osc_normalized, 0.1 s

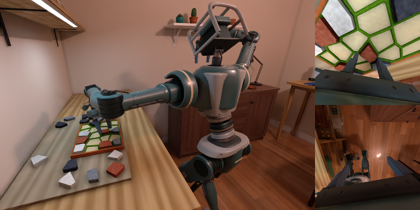R 340 -241 360, 0 0 -100, 0 -100 0, 110. L 272 526 55, -25 -13 -96, 43 -90 1, 53. Base. Camera -488 663 462, 80 -49 -36, -53 -85 -1

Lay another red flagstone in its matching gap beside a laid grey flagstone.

[0.000, 0.000, 0.000, 0.000, 0.000, 0.000, -1.00, 0.001, 0.000, -0.003, 0.000, 0.000, 0.000, -0.16, 0.000, 0.000, 0.000]
